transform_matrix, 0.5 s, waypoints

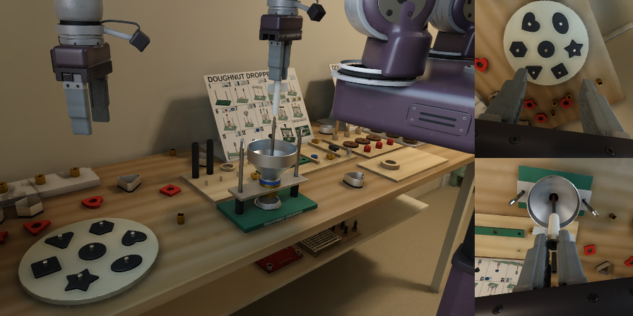R 326 82 345, 0 0 -100, -9 100 0, 14. L 405 480 296, 0 1 -100, -64 77 0, 61. Base. Camera -169 740 480, 63 -68 -38, -72 -69 3
right matrix: -0.996 -0.091 0.003 0.326 -0.091 0.996 0.001 0.082 -0.003 0.001 -1.000 0.345; gripper: 0.014
left matrix: -0.770 -0.638 0.005 0.405 -0.638 0.770 0.006 0.480 -0.007 0.001 -1.000 0.296; gripper: 0.061
base: 0.000 0.000 0.000

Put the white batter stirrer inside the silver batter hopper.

right matrix: -0.994 -0.105 0.003 0.327 -0.105 0.994 0.003 0.082 -0.003 0.002 -1.000 0.333; gripper: 0.010
left matrix: -0.770 -0.638 0.004 0.406 -0.638 0.770 0.005 0.480 -0.007 0.001 -1.000 0.296
